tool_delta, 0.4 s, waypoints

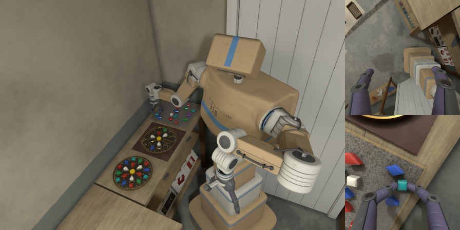R -264 1215 1408, 0 100 0, -100 0 8, 17, tips 0 -18 146, 0 16 146. L 95 891 510, 0 100 0, -53 0 85, 126, tips 0 75 146, 0 -74 147. Base. Camera 2001, -8 66 75, 99 12 0

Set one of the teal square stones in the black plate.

R501500487500500500484t500511496i500484494 L500500500500500500500 B500500500
